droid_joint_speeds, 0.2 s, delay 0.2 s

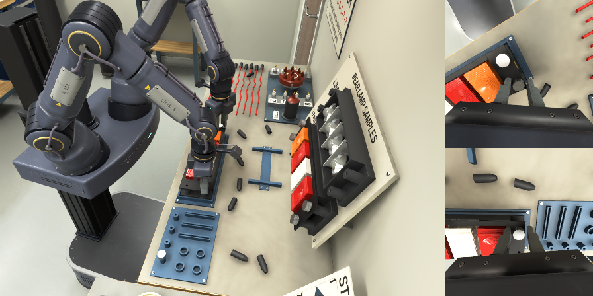R joints -28 42 -17 104 -12 41 8, 453 -107 70, 0 0 -100, 26 -96 0, 31. L joints -3 31 4 116 -35 41 12, 405 175 70, 0 0 -100, 39 92 0, 31. Torso joints 524. Base. Camera 681 -679 773, -22 71 -67, 95 31 2

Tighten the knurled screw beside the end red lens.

[0.38, -0.04, 0.52, 0.01, -0.48, 0.08, -1.67, 0.72, -0.42, 0.03, -0.52, 0.00, 0.39, -0.11, 1.74, 0.72, 0.000, 0.000, 0.000, 0.00]
